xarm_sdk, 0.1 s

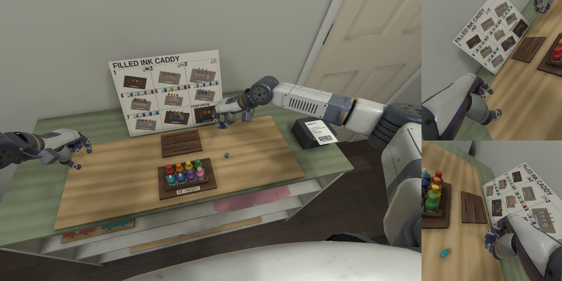R 587 -167 905, 4 5 -100, 58 81 6, 6, tips 15 36 124, 24 56 125, 6 58 125, -10 40 60, -21 39 54. L 501 292 964, 0 0 -100, -91 42 0, 25, tips 15 -19 125, 15 -74 125, 6 -43 74, -10 -40 66, -22 -39 59. Base. Camera 123 -17 1448, 59 -13 -80, -22 -98 0
right.set_servo_cartesian([587.3, -167.3, 904.7, 176.5, 0.3, 144.4])
right.set_gripper_position(54)
right.move_thumb(15.1, 35.8, 124.0)
right.move_index(24.2, 56.1, 125.2)
right.move_middle(6.3, 57.7, 125.2)
right.move_ring(-9.6, 40.3, 59.7)
right.move_little(-21.0, 39.3, 54.4)
left.set_servo_cartesian([500.8, 292.4, 964.0, -179.9, 0.0, -114.7])
left.set_gripper_position(220)
left.move_thumb(15.2, -18.9, 124.7)
left.move_index(14.8, -74.3, 125.3)
left.move_middle(6.4, -43.4, 74.1)
left.move_ring(-9.8, -40.3, 65.6)
left.move_little(-21.5, -39.3, 59.3)
base.move(0.0, 0.0, 0.0)

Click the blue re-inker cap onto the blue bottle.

right.set_servo_cartesian([558.4, -133.8, 920.7, 176.6, 0.1, 144.5])
right.set_gripper_position(0)
right.move_thumb(16.6, 49.8, 119.5)
right.move_index(22.5, 49.0, 122.8)
right.move_middle(5.6, 51.4, 122.6)
right.move_ring(-9.6, 40.8, 57.5)
right.move_little(-20.8, 40.0, 52.6)
left.set_servo_cartesian([500.8, 292.6, 964.3, -179.9, 0.0, -114.7])
left.set_gripper_position(218)
left.move_thumb(15.3, -18.8, 124.7)
left.move_index(14.7, -74.1, 125.3)
left.move_middle(6.4, -43.3, 74.2)
left.move_ring(-9.5, -40.2, 65.2)
left.move_little(-21.5, -39.5, 59.3)
